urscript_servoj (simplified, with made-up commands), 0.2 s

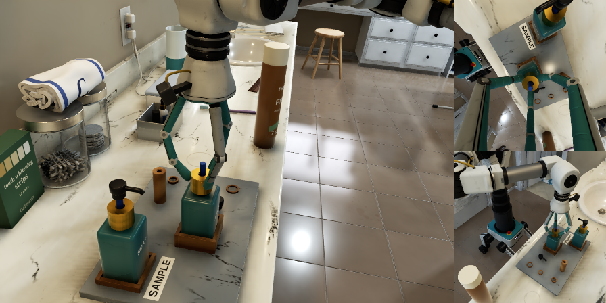R joints 112 49 -101 107 101 -88 113, 594 -237 151, 0 0 -100, 55 -84 0, 31, tips 0 -22 199, 20 11 199, -18 11 199. Torso joints 286. Base. Camera 504 241 497, 9 -85 -52, -99 -15 7
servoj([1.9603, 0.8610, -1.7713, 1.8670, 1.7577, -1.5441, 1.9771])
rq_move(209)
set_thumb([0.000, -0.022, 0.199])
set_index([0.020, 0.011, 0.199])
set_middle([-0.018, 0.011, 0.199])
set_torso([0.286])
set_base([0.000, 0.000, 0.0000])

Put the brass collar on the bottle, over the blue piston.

servoj([1.9745, 0.8612, -1.7887, 1.8701, 1.7651, -1.5348, 2.2938])
rq_move(231)
set_thumb([0.000, -0.016, 0.197])
set_index([0.011, 0.006, 0.197])
set_middle([-0.010, 0.007, 0.196])
set_torso([0.285])
